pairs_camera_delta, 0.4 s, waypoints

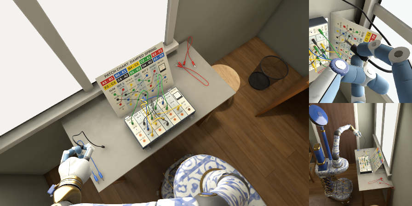R -246 156 634, -15 -41 90, -14 -89 -43, 16, tips 0 28 102, 10 -2 142, -10 -1 143. Base. Camera 995, 1 -37 -93

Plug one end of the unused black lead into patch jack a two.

position x=+32 y=-9 z=+92 rotation rx=-0.4 ry=-0.3 rz=-0.1 grip=-2 thumb thumb_x=+0 thumb_y=+0 thumb_z=+0 index index_x=-19 index_y=+0 index_z=-10 middle middle_x=+18 middle_y=-2 middle_z=-10 | base forward=+0 left=+1 turn_left=+0.0
